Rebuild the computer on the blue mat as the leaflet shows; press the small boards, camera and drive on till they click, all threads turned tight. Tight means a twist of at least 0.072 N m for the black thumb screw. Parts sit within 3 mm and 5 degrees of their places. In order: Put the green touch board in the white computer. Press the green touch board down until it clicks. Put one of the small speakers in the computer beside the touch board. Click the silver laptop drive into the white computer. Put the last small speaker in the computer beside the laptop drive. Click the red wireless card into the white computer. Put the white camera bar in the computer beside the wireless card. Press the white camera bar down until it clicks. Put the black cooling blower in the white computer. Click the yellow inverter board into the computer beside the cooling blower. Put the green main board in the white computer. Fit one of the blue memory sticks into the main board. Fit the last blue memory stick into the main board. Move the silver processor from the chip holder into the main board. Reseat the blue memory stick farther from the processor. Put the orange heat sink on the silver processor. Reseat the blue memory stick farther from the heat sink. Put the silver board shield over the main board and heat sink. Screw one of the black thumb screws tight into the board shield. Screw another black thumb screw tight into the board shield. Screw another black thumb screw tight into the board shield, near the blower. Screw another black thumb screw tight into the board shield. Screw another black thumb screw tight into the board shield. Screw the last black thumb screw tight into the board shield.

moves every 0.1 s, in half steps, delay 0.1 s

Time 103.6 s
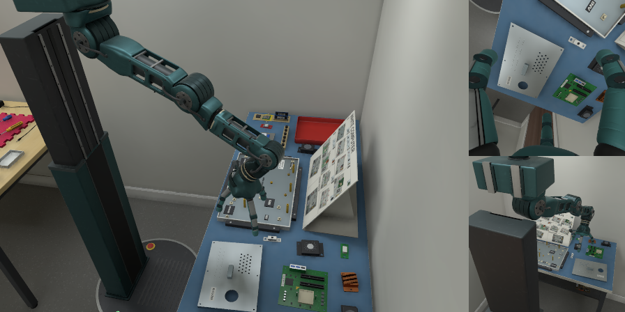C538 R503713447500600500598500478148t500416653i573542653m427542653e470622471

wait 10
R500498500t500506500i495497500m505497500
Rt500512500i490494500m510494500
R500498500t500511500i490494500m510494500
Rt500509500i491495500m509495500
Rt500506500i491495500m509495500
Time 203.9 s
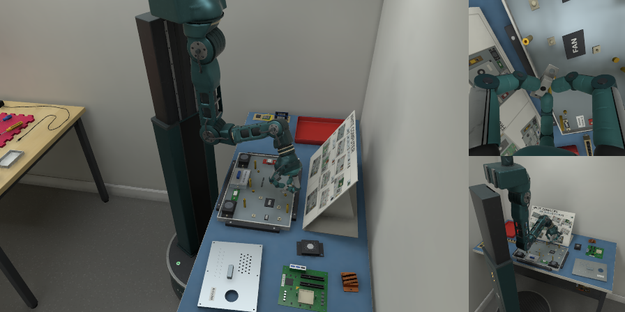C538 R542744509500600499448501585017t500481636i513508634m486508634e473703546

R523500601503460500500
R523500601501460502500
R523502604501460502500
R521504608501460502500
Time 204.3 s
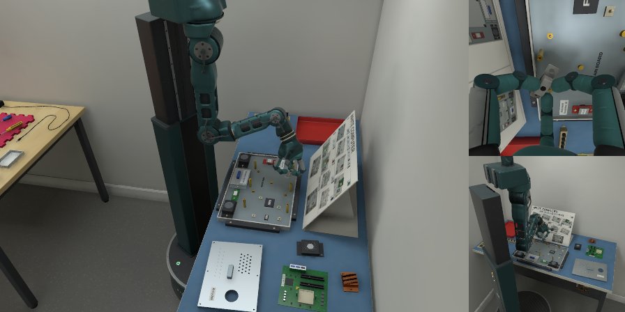C538 R547744529500600499426501567017t500481636i513508634m486508634e470703546

R521506608501460502500
R519510599503460503500
R516516586503462503500
R511524559504468505500
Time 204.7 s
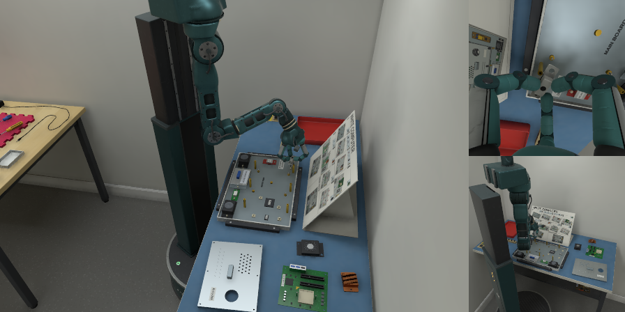C538 R551745551498600498410500543017t500481636i513508634m486508634e473703545

R506532535504472505500t500506496i496497497m505496496
R501540510507478505500
R499542498505486503500
R498532494504494502500
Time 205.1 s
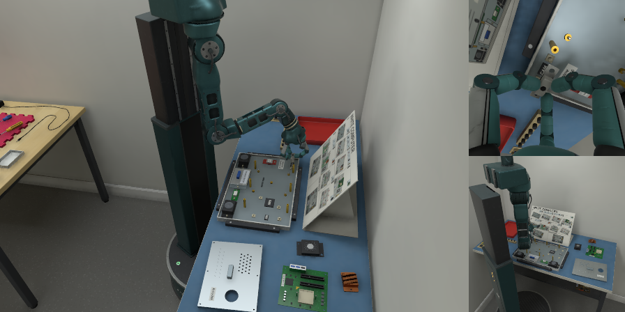C538 R552751560495600499403496523017t500481636i513508634m486508634e475703546

R499518498
R500508500500500500500
hold
hold
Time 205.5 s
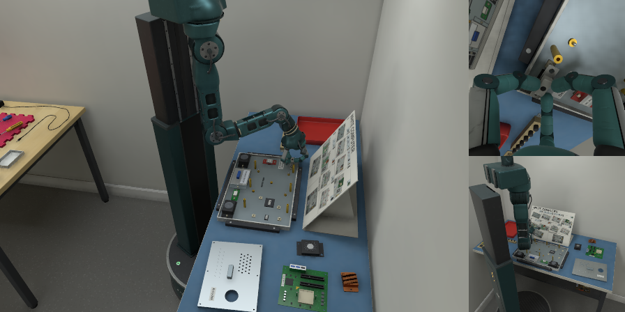C538 R552756559494600501402494521017t500481636i513508634m486508634e474703546

hold
R502502499498500501500
R502506499498498501500
R502508499498498501500
R500510500
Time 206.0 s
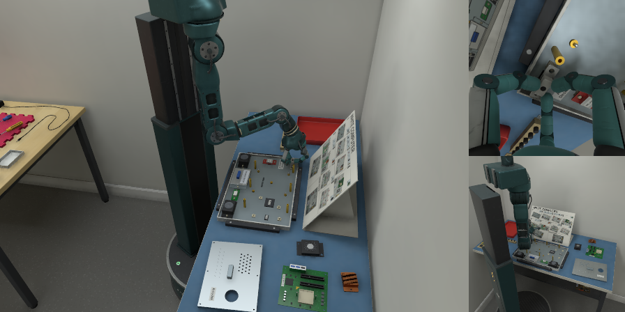C538 R552756559494600500402494520017t500481636i513508634m486508634e475703546

R500512500
R500514500
hold
Ri497497499m504497497
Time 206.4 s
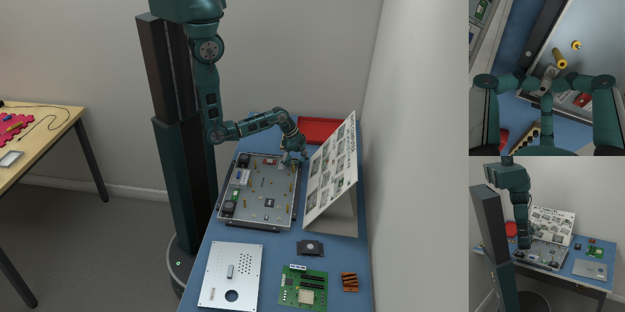C538 R552758559493600500402494520017t500481635i513508633m487507634e475703546

hold
hold
R502510499t500510494i493495496m508494494
R500516500t500513492i489493493m511492491
R500518500501500502500i489492492m511492491
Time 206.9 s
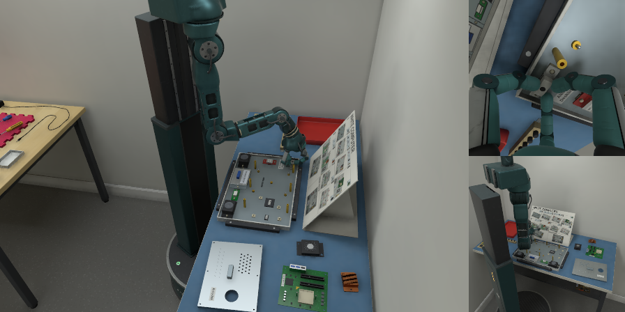C538 R552759559493600499402494520016t500481635i513508634m487507633e475703546

R502520499i489492492m511492492
R502520499t500513493i488493490
R502522499
hold
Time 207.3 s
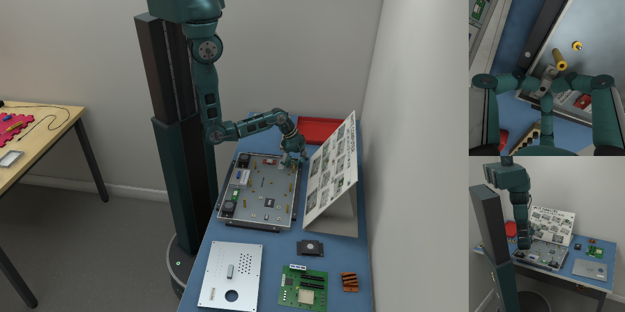C538 R552759559495600500402495520016t500480634i512507634m488507633e475703546

R502520499
R502514499
R502506499
R502502499
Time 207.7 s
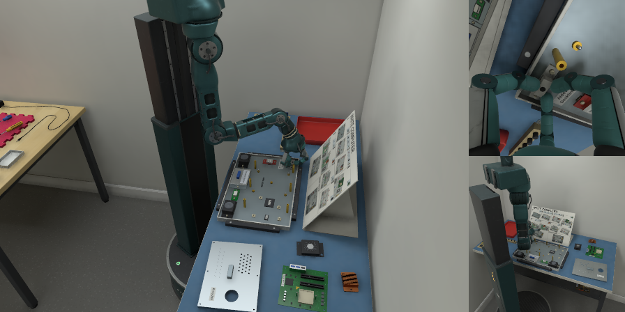C538 R552759559495600500402495520016t500480634i512507634m488507633e474703546

R502500499
R502500499
hold
hold
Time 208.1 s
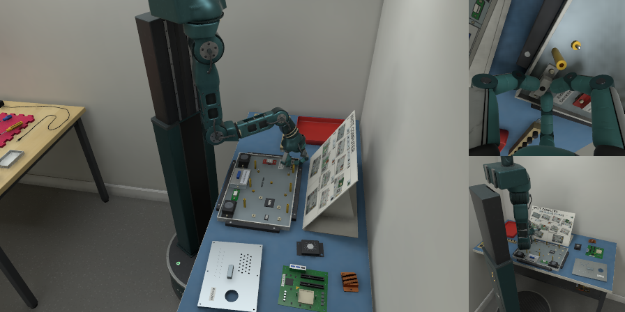C538 R552759559494600500402494520015t500480635i512507634m489507633e475703546

hold
R503500500t500507496i495497496m505497496
Rt500501500i500500501m501500500
R503498500t500499500i501501500m499500500
Rt500498500i502501500m498501500
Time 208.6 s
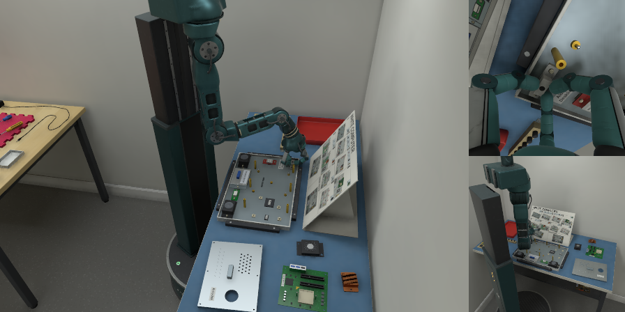C538 R552759559493600500402493520014t500480635i511506633m489506633e475703546

Rt500498500i502501500m498501500
Rt500498500i502501500m498501500
R502494499499500496500i502501500m498501500
R500486497501500492500t500501500
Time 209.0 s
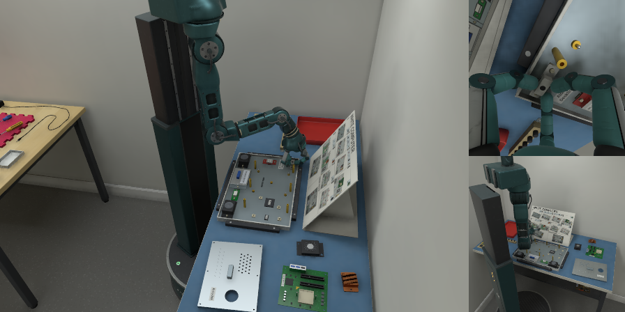C538 R552759559493600500402493520019t500477636i513508634m487507633e475703546

R499482498501500489500
R500482500501500492500t500504501i500500503m497502503
R504486499500500494500t500506501i499499503
R510490497i498499502
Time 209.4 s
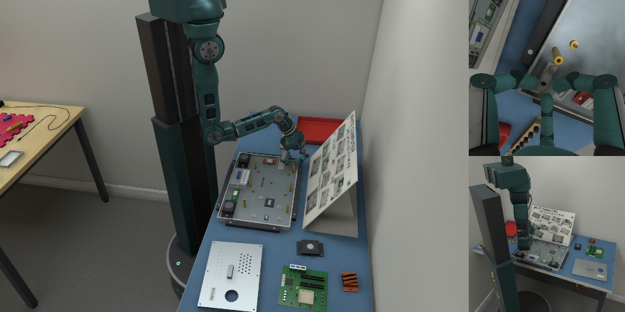C538 R552755559499600500402499520020t500478636i515508634m485508634e472703545

R510498497t500505500i496498500
R504504499t500505500i496497500
R500506500t500505500i496498500
R500506500t500504500i496498500
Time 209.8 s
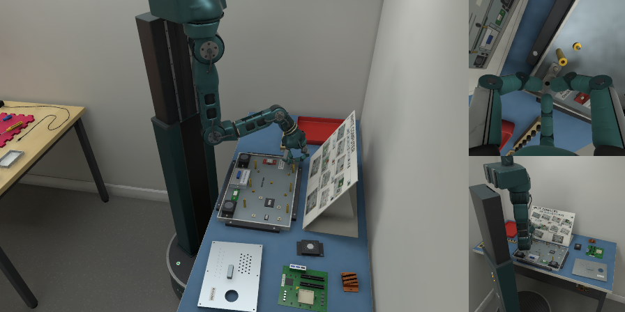C538 R554754558500600500402500520015t500485636i511507636m483510636e473703545

R500506500t500504500i496497500
R500508500t500504500i496497500
R500512500t500505500i496497500
R500514500t500505500
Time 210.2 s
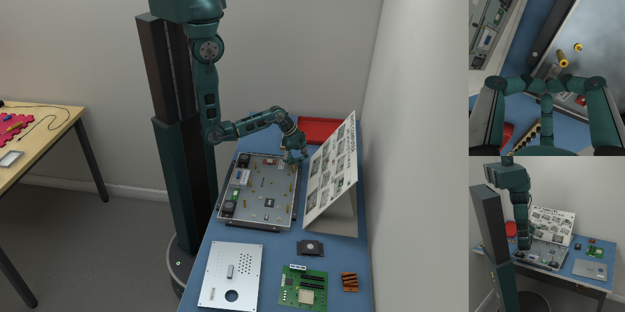C538 R554756558500600500402500520008t500490637i507504637m483510636e473703545

R500514500t500501499i498499499m502499499
R497518500t500505495i492496494m508495495
R497522500t500509492i487492489m514492490
R498522501t500512491i484491486m515491488
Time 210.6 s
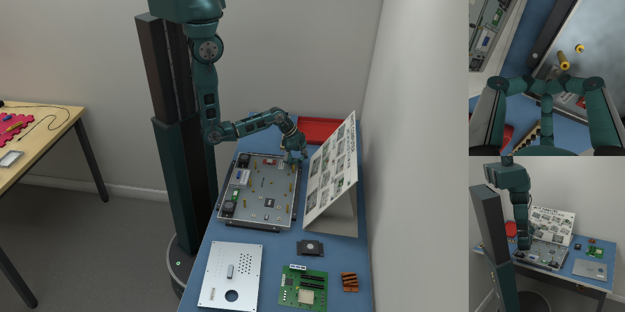C538 R554757558501600500402501520005t500492636i506503635m485509635e473703545

Ri484491488m510494493
R498516501
R498510501
R498502501
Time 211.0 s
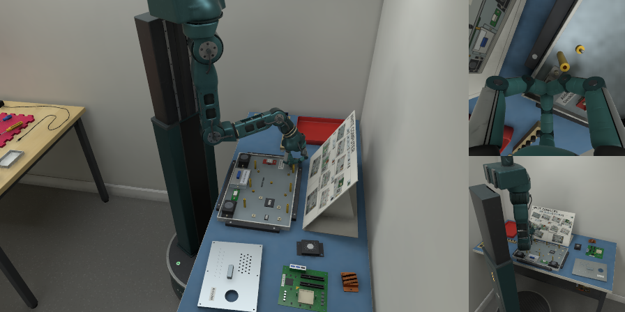C538 R554757558501600500402501520000t500492635i506503634m492505632e473703545

R498494501t500498502i498499502m500500505
R498490501
R498490501m501499503
Rm503498501
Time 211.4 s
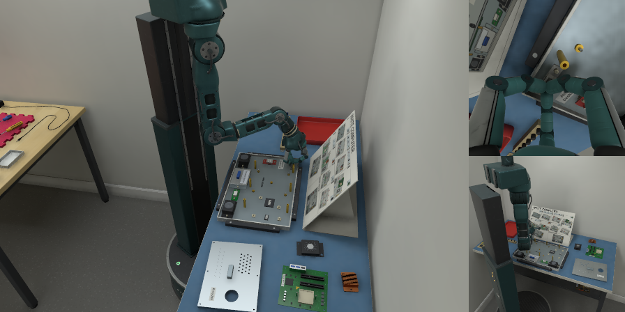C538 R554756558500600500402500520001t500490637i506503637m491505636e473703545

Rm505497500
R500500500t500503498i496498497m503498498
Rt500508494i489494491m509495492
R500500500t500513491i483490485m514492486
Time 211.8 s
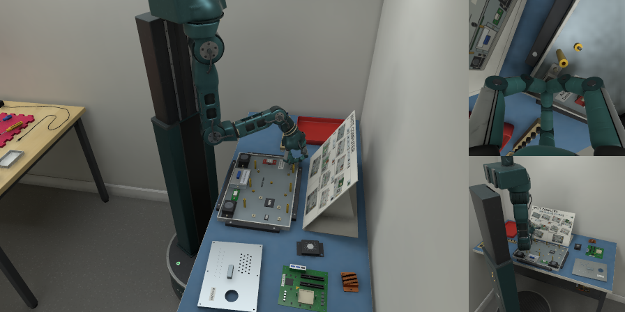C538 R554756558500600500402500520000t500491637i506503638m493504637e473703545

Rt500513491i483490484m515491486
Rt500508494i488493490m510494491
Rt500503497i493496494m505497495
Rt500500499i497498498m501499498
Ri498499498
hold
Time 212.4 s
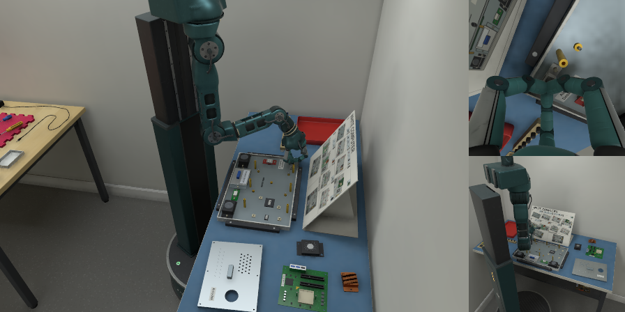C538 R554756558500600500402500520000t500491636i505503637m493504636e473703545

Rt500501499m502499498
R500492500
R500482500
R500480500
hold
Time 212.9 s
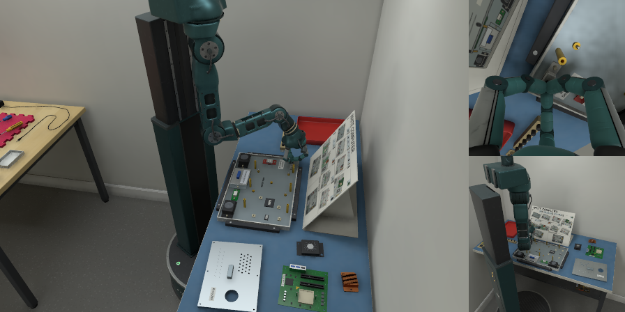C538 R554753558500600500402500520000t500491636i506503637m492504636e473703545

hold
hold
R486490486
R471480472
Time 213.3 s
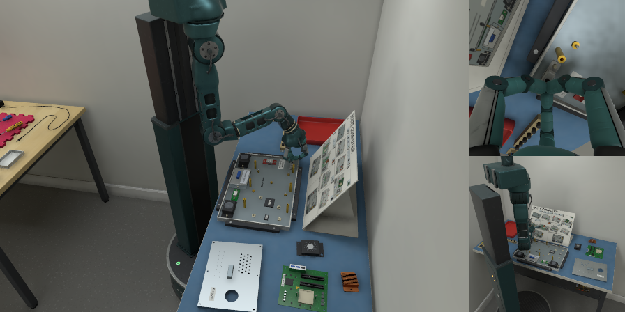C538 R554753558500600500402500520000t500491636i506503637m492504636e473703545

R460474463
R458472463
R464474467m501499499
R474480475
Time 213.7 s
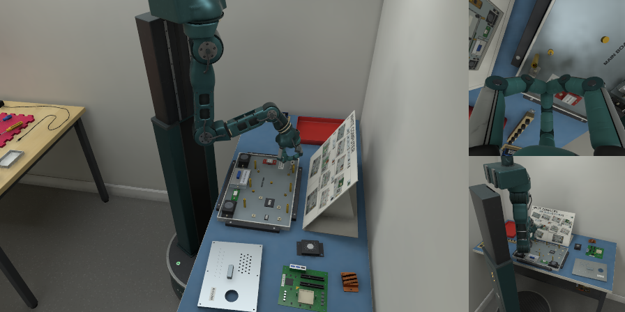C538 R546747551501600500402500520000t500491636i506503637m492504636e465702544

R486490486
hold
hold
hold
Rt500498502i500500501m499500502
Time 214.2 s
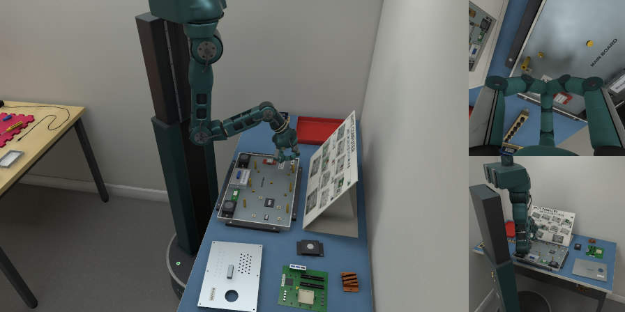C538 R543745548500600500402500520000t500491636i506503637m492505636e462702544

Rt500485511i512507510m488507510
Rt500458520i541524520m465520521
Rt500441517i557533517m445532517
Rt500447507i555532506m450529507
Rt500465498i534520496m467519497
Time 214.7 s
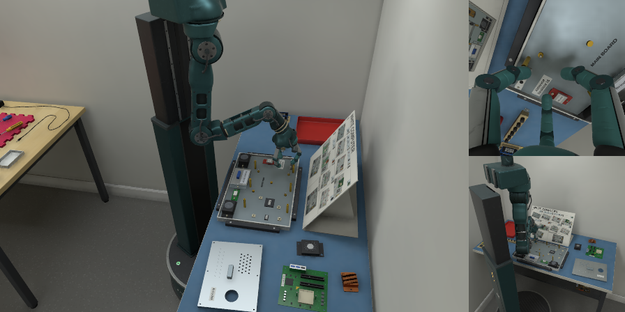C538 R543745548500600500402500520074t500453656i539522657m462522656e462702544

Rt500481496i516509495m483510495
hold
Rt500495498
Ri500500499m499500499
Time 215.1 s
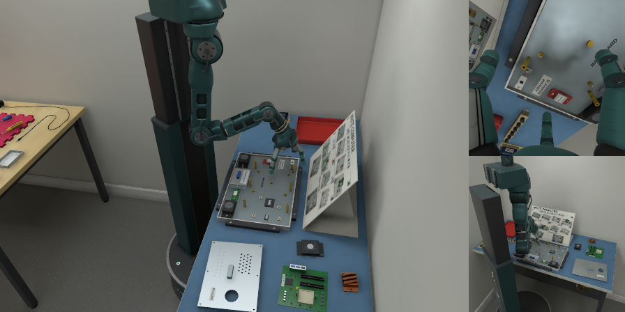C538 R543745548500600500402500520148t500417653i573542653m428542653e462702544

R502494493500508500500t500511500i495497500m505497500
R504484483500520500500t500514500i490494500m510494500
R508480472500536500500i490494500m510494500
R509486461498550501500t500507499i491495499m509495499
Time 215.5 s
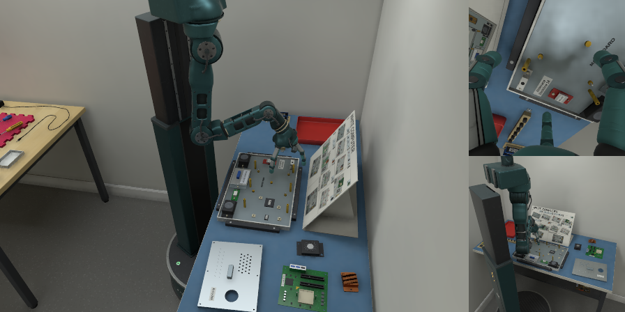C538 R543744547500600500403500526139t500424653i568539653m432539653e463702544

R512490453498564501500t500505500i491495500m509495500
R512494446500574500500t500505500i491495500m510494500
R515494443499580498500t500505500i490494500m510494500
R513494441499582498500t500506500i491495500m510494500
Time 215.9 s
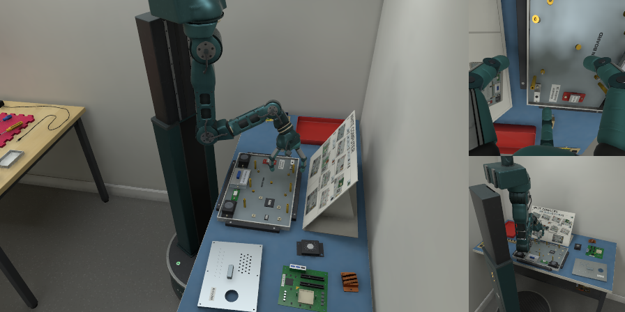C538 R546741538500600501423500564115t500433653i556532653m444532653e469703545

R513494441499582498500t500507500i491495500m509495500
R513492439499580496500t500508500i496498500m504498500
R515492440501580492500t500508500i496498500m504498500
R515492440502580487500t500509500i497498500
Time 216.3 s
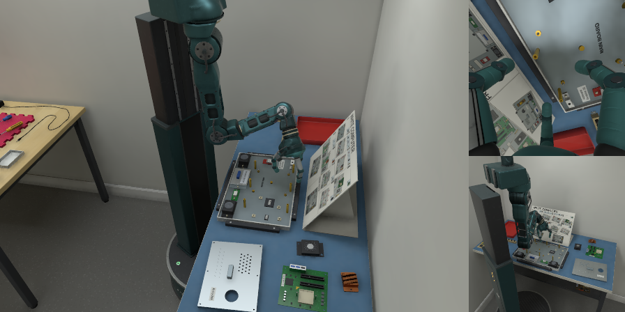C538 R548740526503600500471501596094t500441653i546527653m454526653e479703545

R512492443504580483500t500499500i495497499m505497499
R510494444506578479500t500508500i485491498m515491498
R507500449506578474500t500501500i499499500m501499500
R502508456507576471500t500511499i492496499m507496499
